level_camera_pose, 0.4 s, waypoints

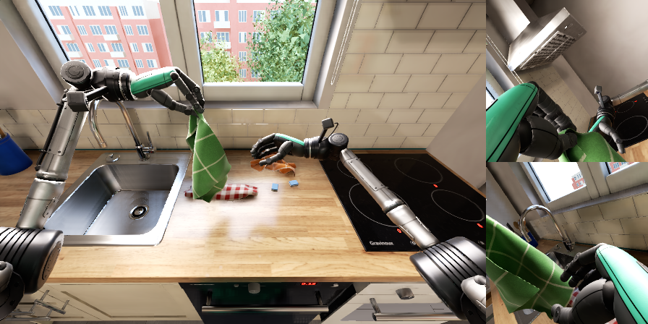R 49 340 440, -84 37 -39, -47 -14 87, 33, tips 15 23 125, 21 71 125, 4 71 126, -13 71 122, -27 73 109. L -104 173 403, 70 71 10, -70 71 -10, 0, tips 12 -37 125, 17 -50 125, 3 -49 126, -12 -47 122, -28 -48 109. Base. Head 0 39. Camera 734, 0 63 77, 100 0 0
R512585360416537461453486587033t500500500i500500500m500500500r500500500l500500500 L474543351570571510430571490000t500500500i500500500m500500500r500500500l500500500 B500500500 E500500

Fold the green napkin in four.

R511584360417537459451486586033t500499500 Lt506474490i503515494m502508496 E501500
